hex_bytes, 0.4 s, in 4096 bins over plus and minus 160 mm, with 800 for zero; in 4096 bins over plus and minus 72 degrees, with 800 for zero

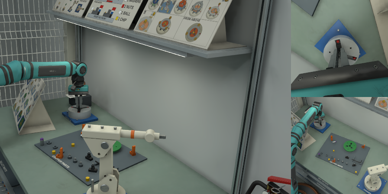R -360 707 1837, 1 100 1, -100 1 -10, 9. Base. Camera 797, 1 33 94, 100 -4 0

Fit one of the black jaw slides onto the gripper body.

8067EF880800800800FFF800800800
